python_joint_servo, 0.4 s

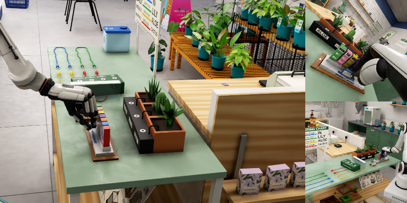R joints 59 20 122 -42 -35 33, 485 -489 76, 29 -30 -91, 84 -38 39, 0, tips 21 57 176, 23 74 178, 9 64 89, -14 61 79, -31 60 72. Torso joints 505. Base. Camera -108 -1657 773, 54 73 -41, 82 -56 7
arm.servo_j([1.028, 0.353, 2.124, -0.739, -0.603, 0.574])
arm.gripper.move(0.000)
arm.move_thumb(0.021, 0.057, 0.176)
arm.move_index(0.023, 0.074, 0.178)
arm.move_middle(0.009, 0.064, 0.089)
arm.move_ring(-0.014, 0.061, 0.079)
arm.move_little(-0.031, 0.060, 0.072)
torso.move(0.505)
base.move(0.000, 0.000, 0.000)

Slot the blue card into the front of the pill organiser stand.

arm.servo_j([1.026, 0.355, 2.119, -0.740, -0.601, 0.574])
arm.move_thumb(0.023, 0.069, 0.172)
arm.move_index(0.025, 0.063, 0.174)
arm.move_ring(-0.014, 0.062, 0.079)
